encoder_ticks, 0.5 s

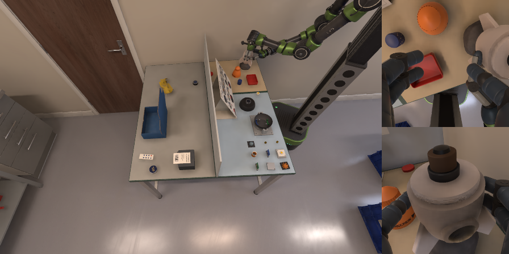R joints -17 6 51 113 -41 -28, 603 -4 933, 94 23 -26, 23 -97 0, 79, tips 0 -47 145, 12 49 146, -12 50 146. L joints -6 17 76 40 -84 95, 592 101 991, 8 0 -100, 4 -100 1, 54, tips 0 36 145, 12 -35 147, -12 -35 146. Torso joints 836. Base. Camera 351 1461 2003, 29 -44 -85, -88 -47 -5
1859,2114,2631,3335,1583,1725,79,0,-47,145,12,49,146,-12,50,146,1983,2246,2913,2498,1092,3132,54,0,36,145,12,-35,147,-12,-35,146,836,0,0,2048

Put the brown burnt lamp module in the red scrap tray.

1858,2114,2632,3333,1585,1726,64,0,-19,141,12,25,144,-12,29,144,1872,2345,2876,2479,1075,3290,54,0,36,145,12,-35,147,-12,-35,146,836,0,0,2048
